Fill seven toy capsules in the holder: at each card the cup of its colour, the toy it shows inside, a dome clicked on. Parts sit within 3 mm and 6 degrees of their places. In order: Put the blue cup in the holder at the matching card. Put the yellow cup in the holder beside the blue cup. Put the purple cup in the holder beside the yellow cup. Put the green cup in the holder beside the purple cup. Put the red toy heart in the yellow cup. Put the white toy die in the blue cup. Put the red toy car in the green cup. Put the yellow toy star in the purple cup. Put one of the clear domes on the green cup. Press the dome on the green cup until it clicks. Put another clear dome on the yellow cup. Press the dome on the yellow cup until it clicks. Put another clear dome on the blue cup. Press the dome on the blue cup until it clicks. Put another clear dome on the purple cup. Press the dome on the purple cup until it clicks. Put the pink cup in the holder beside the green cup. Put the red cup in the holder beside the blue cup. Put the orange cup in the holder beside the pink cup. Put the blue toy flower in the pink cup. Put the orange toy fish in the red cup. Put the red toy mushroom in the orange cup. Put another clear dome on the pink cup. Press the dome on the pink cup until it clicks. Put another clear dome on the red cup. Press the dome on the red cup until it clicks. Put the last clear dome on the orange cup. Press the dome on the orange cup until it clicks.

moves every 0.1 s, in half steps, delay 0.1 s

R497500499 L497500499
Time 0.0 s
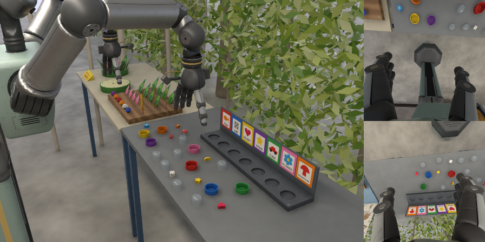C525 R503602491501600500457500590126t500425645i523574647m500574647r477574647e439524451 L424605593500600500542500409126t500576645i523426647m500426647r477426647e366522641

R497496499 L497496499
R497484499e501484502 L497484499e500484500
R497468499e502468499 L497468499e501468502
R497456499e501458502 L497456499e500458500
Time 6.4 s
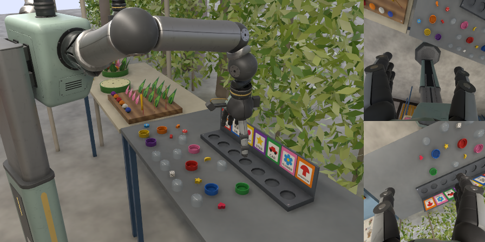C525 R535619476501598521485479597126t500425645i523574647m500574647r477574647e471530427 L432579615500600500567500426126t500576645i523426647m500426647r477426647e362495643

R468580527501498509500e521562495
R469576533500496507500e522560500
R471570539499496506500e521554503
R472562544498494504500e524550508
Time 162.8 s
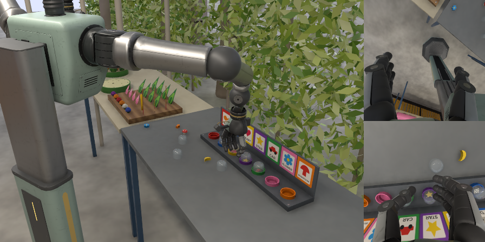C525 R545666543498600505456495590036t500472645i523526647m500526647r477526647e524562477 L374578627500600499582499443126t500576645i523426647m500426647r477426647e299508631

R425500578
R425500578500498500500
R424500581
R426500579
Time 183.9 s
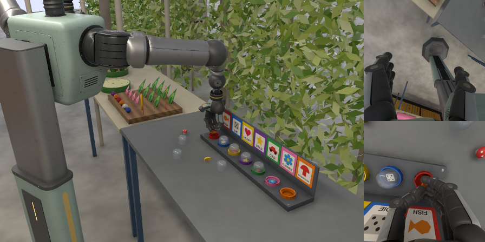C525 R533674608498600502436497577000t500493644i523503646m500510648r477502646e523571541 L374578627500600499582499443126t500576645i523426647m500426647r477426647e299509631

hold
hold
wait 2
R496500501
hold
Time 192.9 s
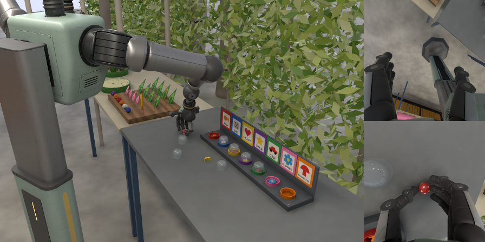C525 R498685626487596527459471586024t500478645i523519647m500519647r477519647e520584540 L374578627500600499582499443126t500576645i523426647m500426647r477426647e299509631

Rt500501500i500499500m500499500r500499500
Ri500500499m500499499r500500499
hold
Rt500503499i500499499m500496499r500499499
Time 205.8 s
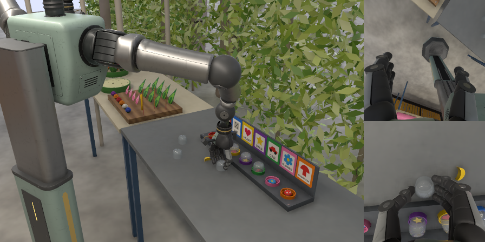C525 R535684547498600505457495590039t500472646i523522647m500528648r477522647e525570483 L374578627500600499582499443126t500576645i523426647m500426647r477426647e299509631

Rt500505497
R499498498t500509498i500497499m500492498r500497499
R499484498t500507499m500491499
R502466499r500497500
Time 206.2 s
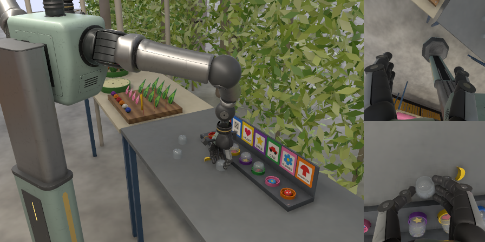C525 R535684547498600505457495590039t500473644i523524646m500530647r477525646e525570483 L374578627500600499582499443126t500576645i523426647m500426647r477426647e299509631

R513444491m500490498
R526430478
R546434464
R563450450
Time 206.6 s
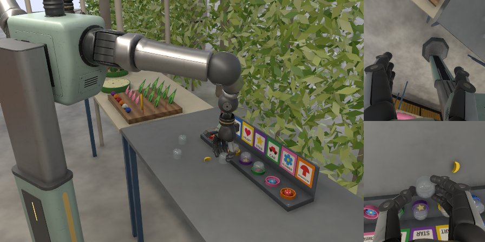C525 R538673544498600505457495590038t500474645i523521646m500529647r477522646e524566478 L374578627500600499582499443126t500576645i523426647m500426647r477426647e299509631

R574470442
R579484439
R580494436
R581500438500500500500
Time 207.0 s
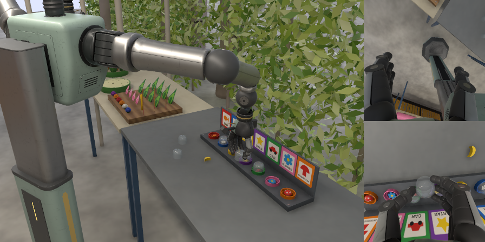C525 R554665533498600505457495590038t500474645i523521646m500529647r477522646e522563471 L374578627500600499582499443126t500576645i523426647m500426647r477426647e299509631

R581506438
R575514439500500500500
R565524446
R551532458
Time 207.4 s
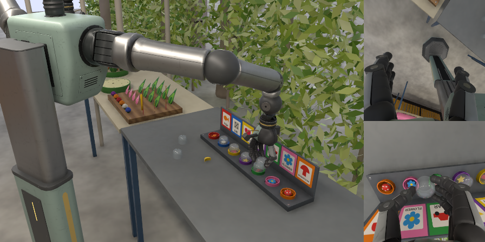C525 R571666519497600505457494590038t500474645i523521646m500529647r477522646e522563473 L374578627500600499582499443126t500576645i523426647m500426647r477426647e299509631

R532530476
R512524489
R501512497
R496504498
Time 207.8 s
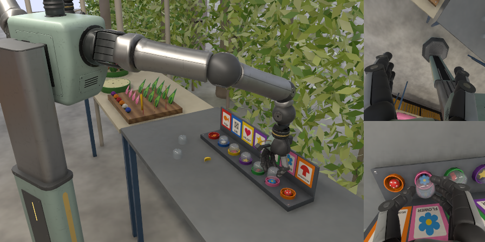C525 R580673513497600505457494590038t500474645i523521646m500529647r477522646e524567478 L374578627500600499582499443126t500576645i523426647m500426647r477426647e299509631

hold
hold
hold
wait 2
R499504498
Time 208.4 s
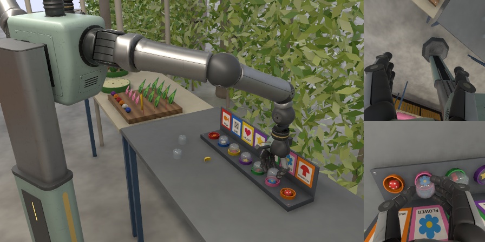C525 R579673513498600505457494590038t500474645i523521646m500529647r477522646e524567478 L374578627500600499582499443126t500576645i523426647m500426647r477426647e299509631

R500508500501500502500
R498510501e505498511
R499510498
R497508499
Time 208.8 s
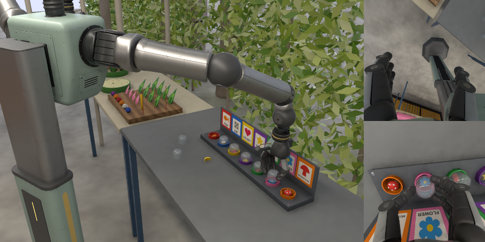C525 R580675513497600506457494590038t500474645i523521646m500529647r477522646e524567479 L374578627500600499582499443126t500576645i523426647m500426647r477426647e299509631

R497508499
hold
R499500498
hold
hold
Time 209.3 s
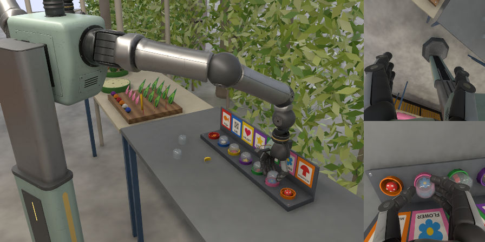C525 R580676513497600506457494590038t500474645i523521646m500529647r477522646e525567480 L374578627500600499582499443126t500576645i523426647m500426647r477426647e299509631

R497500499500502500500t500504499m500492498
R497500499500504500500t500501500m500497500
Rt500499500m500501500
Ri500501500r500501500
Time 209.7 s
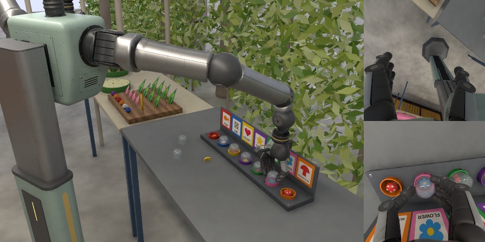C525 R579676513497600506458494591039t500473645i523521646m500530647r477522646e525567480 L374578627500600499582499443126t500576645i523426647m500426647r477426647e299509631

Rt500499500i500502500m500501500r500502500
Rt500499500m500501500
Rt500497500i500504500m500503500r500504500
R499496498t500493500i500509501m500506500r500508501
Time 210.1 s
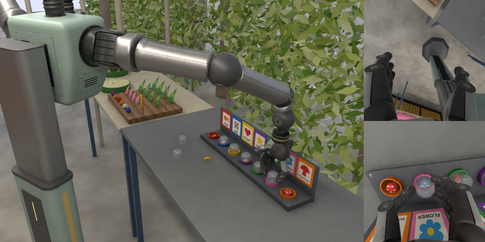C525 R579676513497600506458494591042t500472645i523522646m500532647r477523646e525567480 L374578627500600499582499443126t500576645i523426647m500426647r477426647e299509631

R499480498503500501500t500493500i500511501r500510501
R496464505507498503500t500494500m500503500
R487466523511498505500m500500499r500505500
R478476539512500504500i500503500m500498499
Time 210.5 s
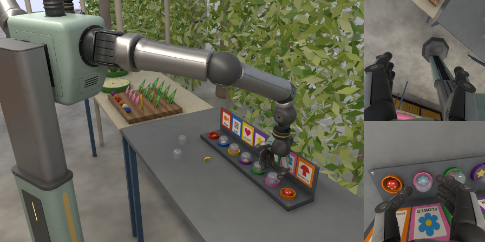C525 R579671514495599509458490590054t500465645i523532647m500536647r477533647e524566478 L374578627500600499582499443126t500576645i523426647m500426647r477426647e299509631

R480490538509500503500
R485498525507498503500
R492502513
hold
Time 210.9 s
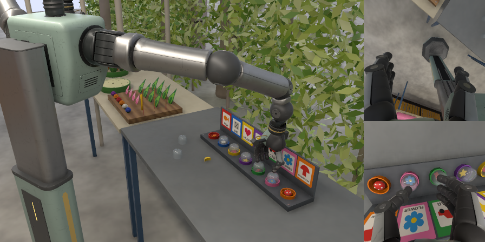C525 R575669522493599515457483589053t500464645i523534647m500535646r477534646e524565476 L374578627500600499582499443126t500576645i523426647m500426647r477426647e299509631

R497500499
hold
R499502498
R499512498
R497524499
R497530499
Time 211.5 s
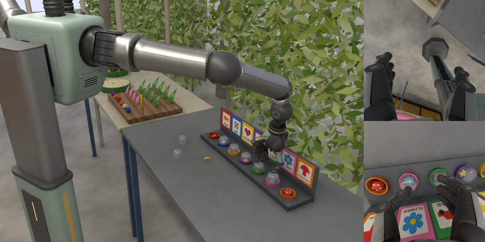C525 R575670522493599515457483589053t500465645i523534647m500535646r477534646e524565477 L374578627500600499582499443126t500576645i523426647m500426647r477426647e299509631

R497536499
R497534499
R496528501t500495502
R495508503t500494503
